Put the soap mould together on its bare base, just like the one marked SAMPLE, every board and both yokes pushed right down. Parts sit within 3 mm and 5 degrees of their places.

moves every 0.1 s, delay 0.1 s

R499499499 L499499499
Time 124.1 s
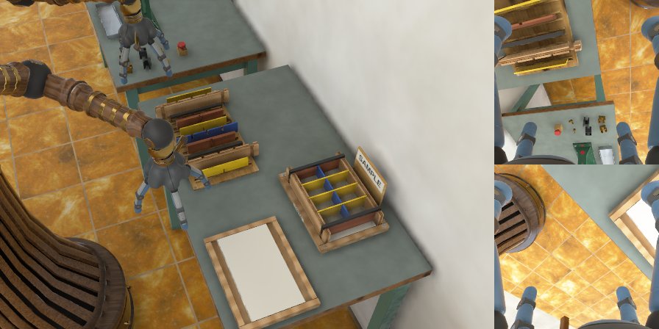C549 R446821499504600504536502407195t500390679i609500679m500609679r391500679e350745543 L412801633508600500441505420195t500610679i610500679m500390679r390500679e309749664

B503502502
B510506508
B519512517
B528518525
B536523530
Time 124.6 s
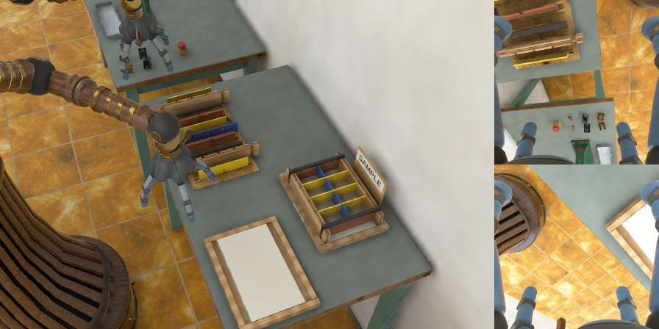C549 R451821507504600504540502408195t500390679i609500679m500609679r391500679e354745547 L413801641508600501444505417195t500610679i610500679m500390679r390500679e309749667

B541526534
B544528538
B545529539
B543528538
B540526535
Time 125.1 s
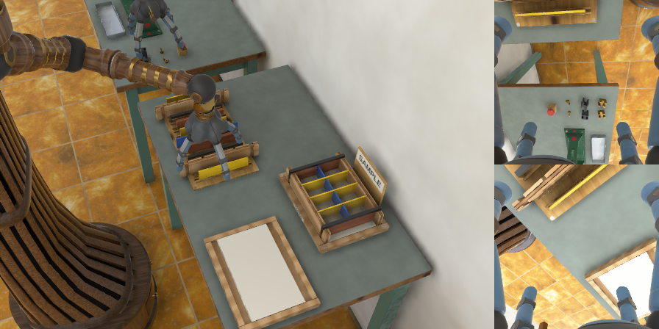C549 R473822547503600504552502415195t500390679i609500679m500609679r391500679e370745571 L417801674507600501456504410195t500610679i610500679m500390679r390500679e310749684

B535522530
B528517524
B519512517
B510506509
R498499496
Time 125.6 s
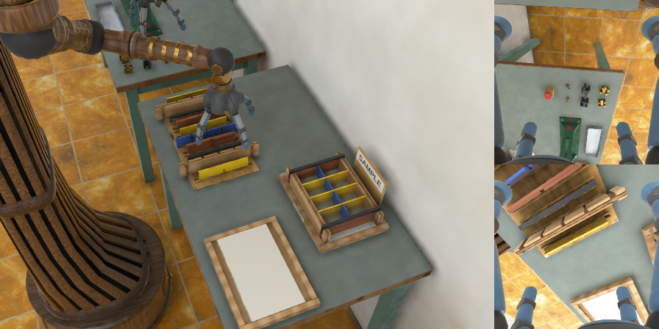C549 R484822575502600504560502420195t500390679i609500679m500609679r391500679e380745591 L416801696507600501464504407195t500610679i610500679m500390679r390500679e308749697

hold
hold
hold
hold
hold
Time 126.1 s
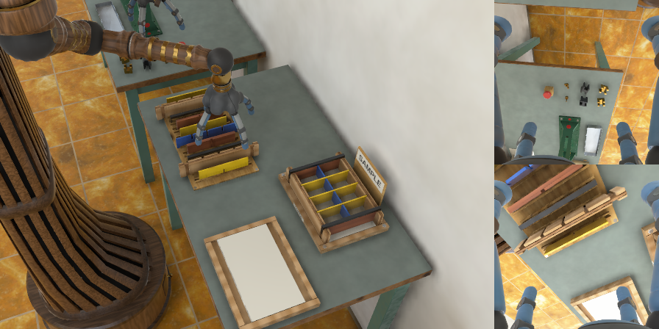C549 R484821574503600505560502420195t500390679i609500679m500609679r391500679e380745592 L416801695508600502464505407195t500610679i610500679m500390679r390500679e308749697

hold
hold
R498499498
R497499503t500506500i494500500m500494500r506500500 L498499498
R495499509t500512500i489500500m500489500r511500500 L497499500
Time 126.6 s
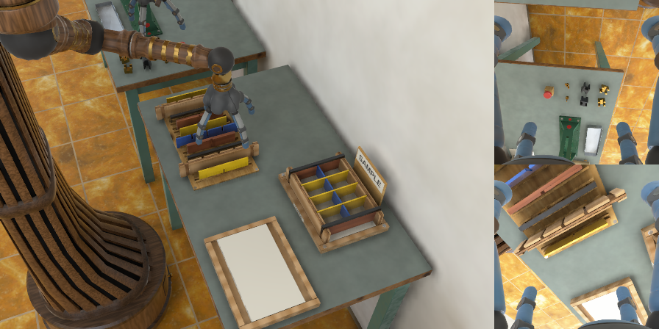C549 R484821575503600504560502420195t500391679i609500679m500609679r391500679e380745592 L416801695508600502464504407195t500610679i610500679m500390679r390500679e308749697

R492500516500498500500t500511500i489500500m500489500r511500500 L494499501
R490500522500497500500t500509500i489500500m500489500r511500500 L492499501
R488499524500497500500t500506500i489500500m500489500r511500500 L490499501
R488498524499496500500t500505500i489500500m500489500r511500500 L488499502
R488499524499496500500t500505500i489500500m500489500r511500500 L486499503
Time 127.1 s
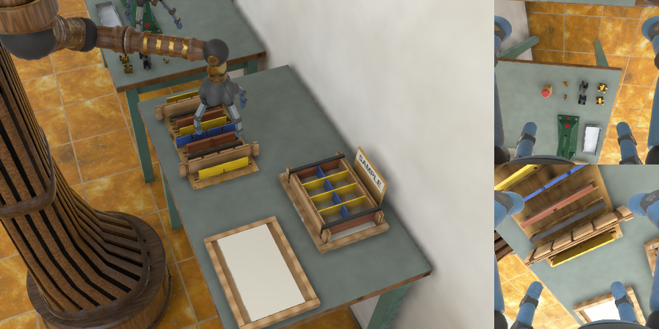C549 R479822586502600504563502423166t500406679i591500679m500591679r409500679e375743593 L412801697508600502465504407195t500610679i610500679m500390679r390500679e305749696

R488500525500495500500t500507500i489500500m500489500r511500500 L484499503
R489499524500495500500t500508500i489500500m500489500r511500500 L483499504
R488499524500495500500t500508500i489500500m500489500r511500500 L482499504
R488499524500495500500t500508500i489500500m500489500r511500500 L480499504
R488499524500494500500t500509500i489500500m500489500r511500500 L479499504
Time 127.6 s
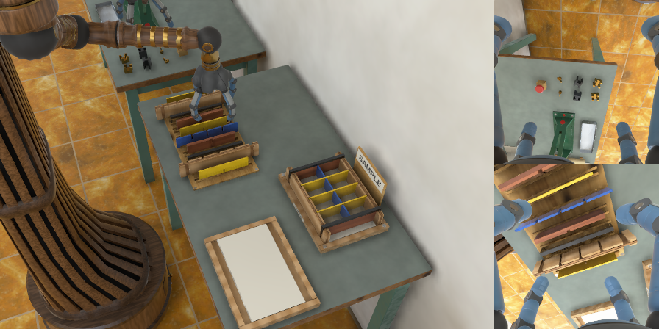C549 R473821601502600503570501429139t500417679i575500679m500575679r425500679e369742594 L403801700508600502464505407195t500610679i610500679m500390679r390500679e296747693

R488499524500494500500t500509500i488500500m500488500r512500500e494494503 L479499505
R489500524500494500500t500509500i488500500m500488500r512500500e495494504 L478499505
R489500525500494500500t500509500i488500500m500488500r512500500 L478499505e481491494
R488500524500494500500t500511500i487500500m500488500r512500500 L478499505e481491494
R488500524500494500500t500512500i487500500m500487500r513500500 L478499505e482494491
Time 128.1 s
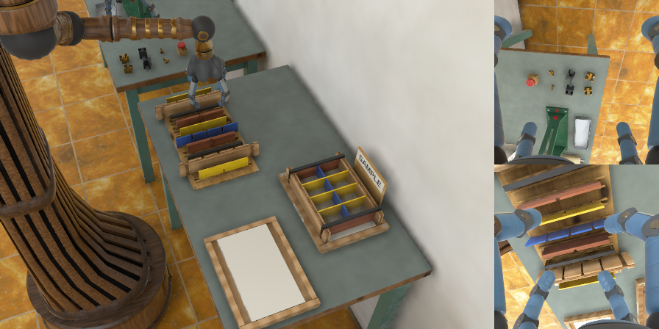C549 R467822615501600502578500438108t500431679i558500679m500558679r442500679e365740595 L391801704508600502464505407195t500610679i610500679m500390679r390500679e284744689

R488501524500494500500t500512500i487500500m500487500r513500500 L478499505e485504484
R488501524500494500500t500513500i487500500m500487500r513500500 L479499505e488511479
R489503523500495500500t500513500i487500500m500487500r513500500 L480499504e488506483
R489505523500495500500t500513499i487500499m500487499r513500499 L480499504e487498489
R489506523500495500500t500513499i493500499m500492499r508500499 L481499505
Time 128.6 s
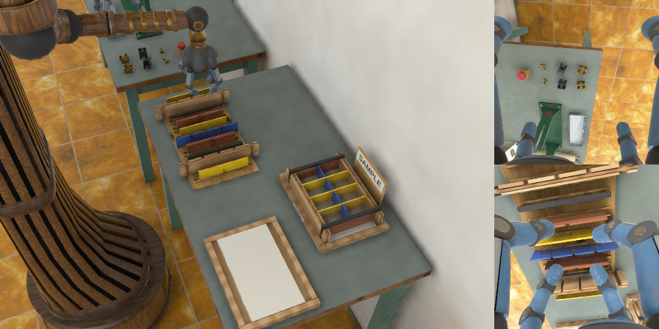C549 R461823630501600501584500446069t500451679i539500679m500540679r460500679e363738596 L380801707508600502464505407195t500610679i610500679m500390679r390500679e275745680

R489508523500495500500t500513500i494500500m500494500r506500500 L483499504
R489511522500495500500t500512500i496500500m500496500r504500500 L484499503
R490516519500495501500t500501500i495500499m500496499r504500499 L485499503e492500491
R492518515501496501500t500509496i483500493m500483493r517500493 L487499502e495505488
R495518510501497500500t500504500i499500500m500499500r501500500 L489499501e498508488
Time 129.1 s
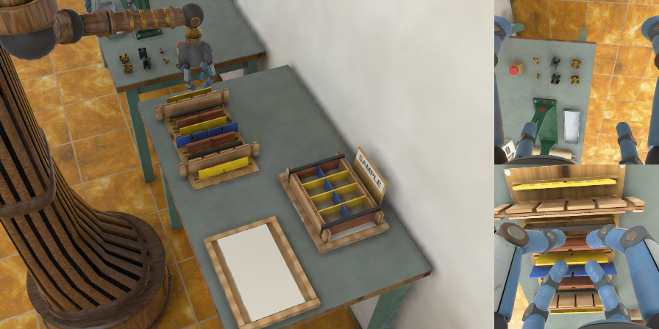C549 R456830642500600499589500455046t500465679i530500678m500531678r469500678e364739596 L371801710508600502464504407195t500610679i610500679m500390679r390500679e268743675

R496517506t500508498i492500497m500492497r508500497 L492499501e500508490
R497513502501498500500t500512495i487500493m500487493r513500493 L494499500e500505494
R499508500t500499500i504500501m500503501r497500501 L496499500
Rt500495503i510500504m500510504r490500504
R500500498
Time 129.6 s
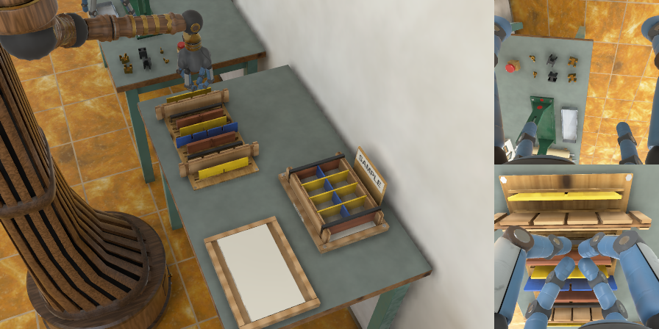C549 R455838645500600500591500458025t500475675i520500674m500520674r480500674e367741594 L368801711508600502464504407195t500610679i610500679m500390679r390500679e267746670

Rt500497502m500507503r493500503
hold
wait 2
R499499498 L499498497
R499498497
hold
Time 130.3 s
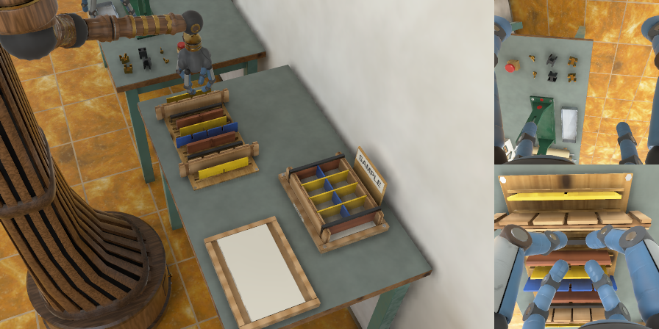C549 R455838645500600500591500458041t500469679i530500679m500530679r470500679e367741594 L368801711507600502464504407195t500610679i610500679m500390679r390500679e267746670

L499499498
hold
hold
R497506500
R494513500
R490518501500499500500
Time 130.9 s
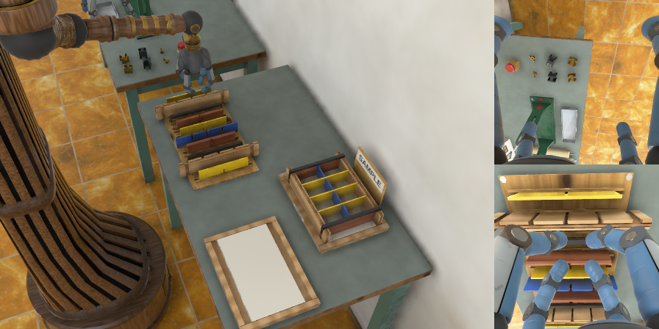C549 R454839645500600500591500458041t500469679i530500679m500530679r470500679e367742594 L367801711507600502464504407195t500610679i610500679m500390679r390500679e267746670

R488520503
R488521502500499499500
R491522501e504505496
R495521500e508504498
R498519499t500503500i498500500m500497500r503500500e510505498
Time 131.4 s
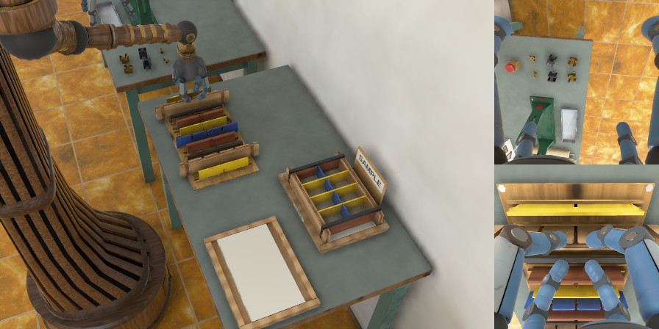C549 R449851647500600499591499459041t500469679i530500679m500530679r470500679e367745591 L367801711507600502464504407195t500610679i610500679m500390679r390500679e267746670

R500514498t500505500i496500500m500495500r505500500
R500508498t500505500
R499503498t500505500i495500500m500495500r505500500
R499500499t500501500i495500500m500495500r505500500
Rt500499500i495500500m500495500r505500500
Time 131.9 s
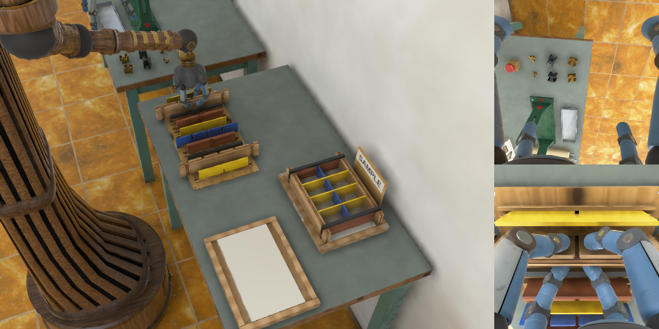C549 R449858647500600500591499459032t500474679i527500679m500526679r474500679e370747590 L368801711507600502464504407195t500610679i610500679m500390679r390500679e267746670

Rt500503499i497500499m500497499r503500499
Rt500508496i491501495m500492495r508499495
Rt500511495i488501493m501489493r512499493
R499497499
R499488499i491502495m503491495
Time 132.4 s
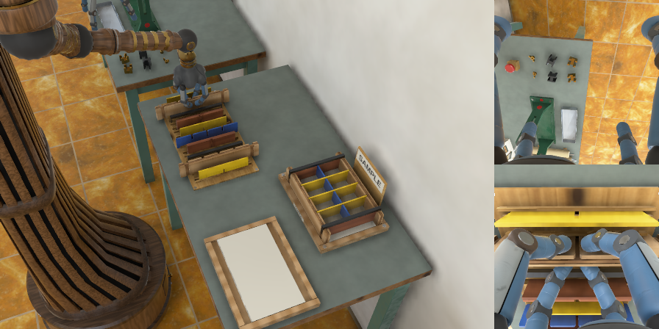C549 R449858647501600500591499459025t500477678i522499677m498522678r478502678e370748590 L368801711507600502464504407195t500610679i610500679m500390679r390500679e267746670

R499476498t500507497r510496495
R500459495
R502447490t500507496i491503496m503490495r511495494e481484510
R504450476500503500500t500509495i490504495m504488494r513495493e481486508
R508461460499506501500t500510495i488504494m504487494r514495493e483493501
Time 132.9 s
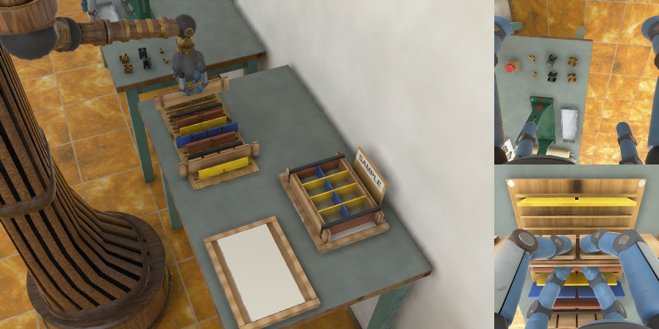C549 R449839644501600501591500459024t500477678i522498677m498521677r478502678e362743592 L367801711507600502464504407195t500610679i610500679m500390679r390500679e267746670

R511476449499509501500t500511495i487504493m504486493r515494492e489500497
R513489442499510500500e493504495
R513496440499511500500r514493492
R513498440499512500500 L499499499
R513499441499512501500
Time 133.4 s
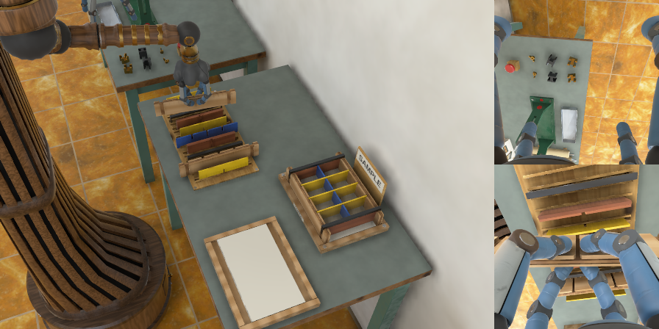C549 R455830615501600501582500443024t500478678i522498677m499521677r479502678e355744590 L368801711507600502464504407195t500610679i610500679m500390679r390500679e267746670

R513500441499513501500i487505493r514492492
R512500440499514500500
R512499441499514500500
R513499441499514500500
R513499441499515500500i487506493m505487493r514491492
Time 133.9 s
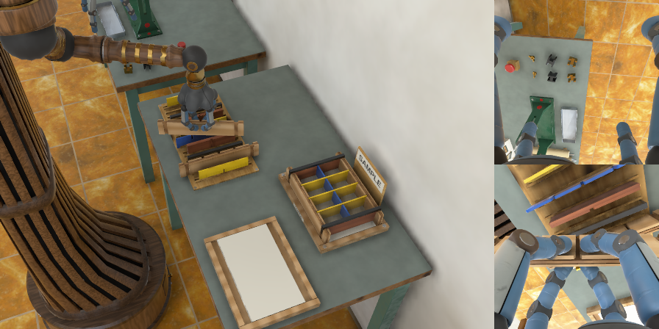C549 R462830582500600501565500424024t500478678i522498677m498521677r479502678e358748587 L367801711507600502464504407195t500610679i610500679m500390679r390500679e267746670

R512499442499516500500
R512499442499516500500
R512499442499515500500
R512499442500515500500i487507494m506487493r514490492
R512499442500516500500
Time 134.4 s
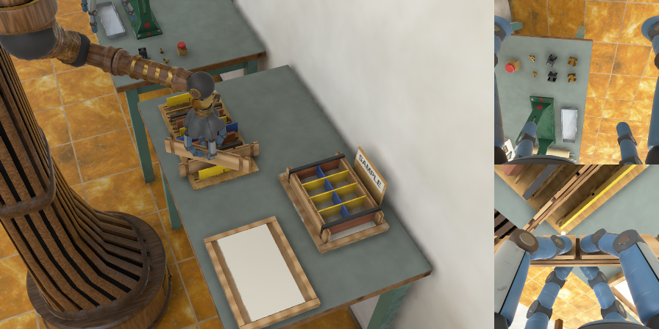C549 R469830550500600500539500408024t500478678i522498677m499521677r479501678e370752586 L367801711508600502464504407195t500610679i610500679m500390679r390500679e267746670

R512499442499516500500
R512499442499515500500
R512499442500515500500
R512499442500515499500i487508493m507487493r514489492
R512499442499515499500
